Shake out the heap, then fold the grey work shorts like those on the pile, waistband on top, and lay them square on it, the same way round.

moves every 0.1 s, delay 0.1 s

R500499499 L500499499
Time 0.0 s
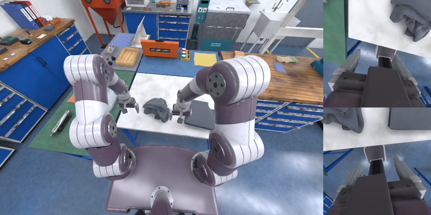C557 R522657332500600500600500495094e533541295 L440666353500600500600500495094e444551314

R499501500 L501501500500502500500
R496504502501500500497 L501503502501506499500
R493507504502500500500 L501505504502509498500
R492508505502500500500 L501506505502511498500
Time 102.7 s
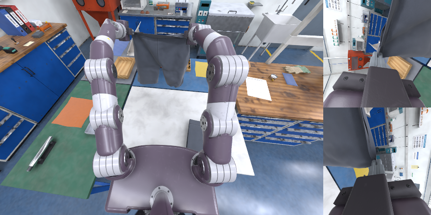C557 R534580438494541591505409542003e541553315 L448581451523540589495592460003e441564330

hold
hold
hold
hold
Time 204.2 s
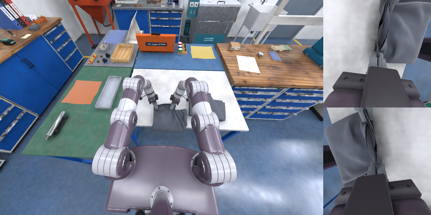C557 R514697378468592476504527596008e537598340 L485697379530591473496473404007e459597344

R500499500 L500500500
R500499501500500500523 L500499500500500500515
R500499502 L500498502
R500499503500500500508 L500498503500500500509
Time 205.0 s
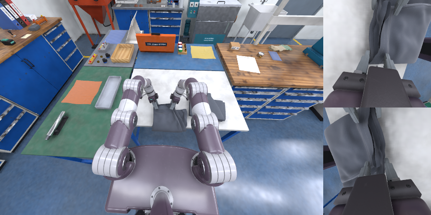C557 R515697382468592475504527596042e537603340 L485697383530591472496472404043e459601344

R502491515504500500500 L499491516504500500500
R503488516505500500500 L499488516504500500500
R504484515505500500500 L497484516506500500500
R505481514506500500500 L496481514507500500500
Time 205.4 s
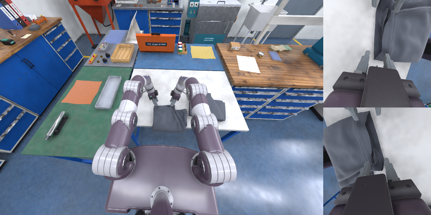C557 R515693388468593480504523597042e538604340 L485693389530592477496477403043e459603345

R506477511508500500500 L495477511508500500500
R507474507509500500500 L494474508509500500500
R507473504509500499500 L493473504508499500500
R506476501507500499500 L494476501506500500500
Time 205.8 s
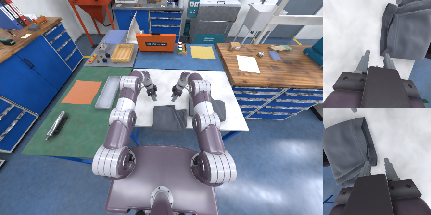C557 R518683394469595492504510599042e540591338 L482683395530595489496490401043e456589342

R504485500 L496485500504500500500
R501495499501500500500
hold
R500499499
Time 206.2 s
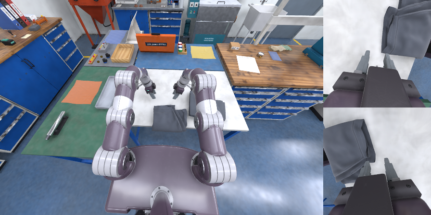C557 R520678394469595497504505600042e540586337 L481678396530595494496495400043e456585341

hold
B493499500
B480496501
B466493501
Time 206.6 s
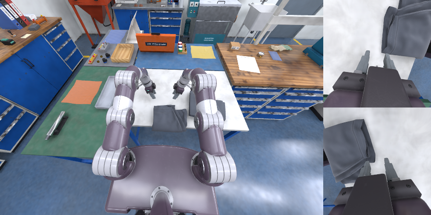C557 R520678393469595496504505600042e541586333 L481678395530595494496494400043e456585337

B455491501
B447490502
B443489502
B443488502
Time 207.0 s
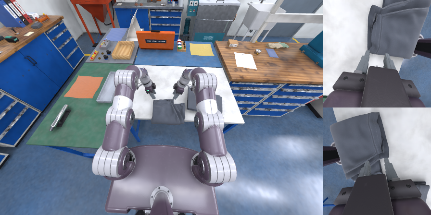C557 R520677394469595497504505600042e540585336 L481677395530595494496495400043e456584341

B448489502
B454491502
B465493501
B478496501
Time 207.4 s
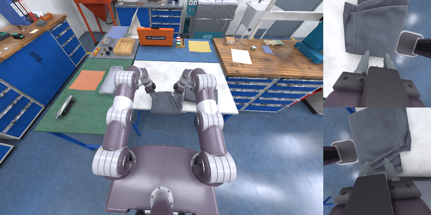C557 R520677395469595497504505600042e540587337 L481677397530595494496495400043e456585341

hold
hold
hold
hold
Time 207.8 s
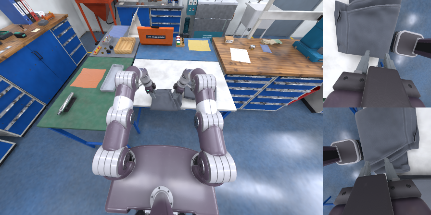C557 R520678395469595496504505600042e540587337 L481678396530595494496495400043e456586341

hold
hold
hold
hold
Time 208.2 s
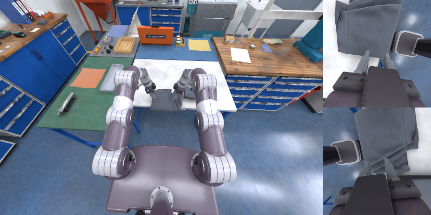C557 R520677395469595497504505600042e540586337 L481677396530595494496495400043e456585342

hold
hold
R500498495503500500505 L500498495503500500505
R500499491506500500500 L500499492506500500500
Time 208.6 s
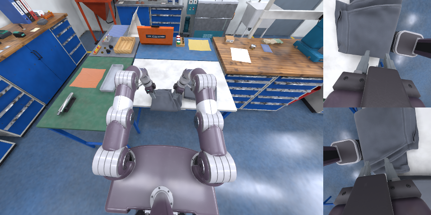C557 R520678394469595497504504600042e540585336 L481678396530595495496495400044e456583340

R501499489507500500500 L499499489507501499500
R501498489508500500503 L499499489508501499503
R501498489509500499500 L498499489509500500500
R501499488509500499504 L499499488509500500503
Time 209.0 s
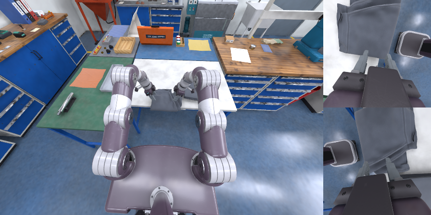C557 R520678390469595508504493600050e540575333 L480678392532595505496507400051e456575337

R501499487510500500500 L499498487510500500500
R501499487510500500504 L499498487511500500504
R501499486511500499500 L499499487511501499500
R501499486512500499504 L499500487511501499504
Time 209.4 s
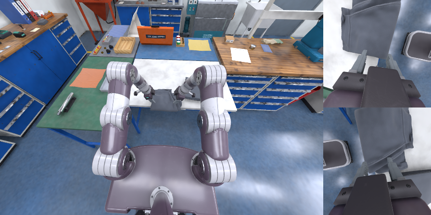C557 R520678386469593521504479598058e540570330 L480678388532593519496521402058e456569334

R501499487511500500500 L499500487511500500500
R502500487511500500505e500496490 L499500486512500500505e500496497
R502500487512500499500 L499499487512501499500
R502501485513500499505 L498500488513501500506
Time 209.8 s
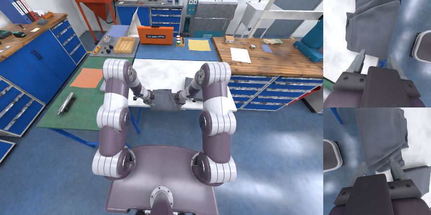C557 R521677380470587539505460592067e540565324 L479678382533587536496540408067e456564331

R501503485513501499500 L499501489514500500500
R502504487514501498506 L499503489515499500505
R502506488514501498500 L499505489515499500500
R502508488514501499505 L498508489515499500506
